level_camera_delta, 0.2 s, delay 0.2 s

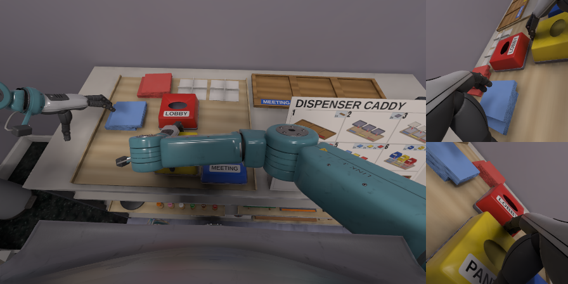R -124 507 274, 9 100 3, 6 -4 100, 96, tips 13 -23 117, 20 115 118, 4 116 119. L -380 442 329, 0 100 0, -65 0 -76, 96, tips 15 28 113, 21 -121 114, 4 -122 115. Base. Camera 566, 0 86 51, 100 0 0

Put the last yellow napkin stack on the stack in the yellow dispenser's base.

R502501501500500499500t503512504i501485505m500493502 L500501501500500500500t500500500m500500500 B500500500
